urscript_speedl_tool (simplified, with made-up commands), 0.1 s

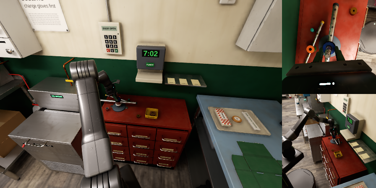R -203 647 772, 34 94 4, 11 0 -99, 38. Base. Camera 756, 0 62 79, 100 0 0

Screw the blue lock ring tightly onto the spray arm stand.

speedl(in_tool([0.007, -0.016, 0.004, -0.70, 0.01, 1.89]), a=5)
rq_move(189)
set_base([0.000, 0.000, 0.00])
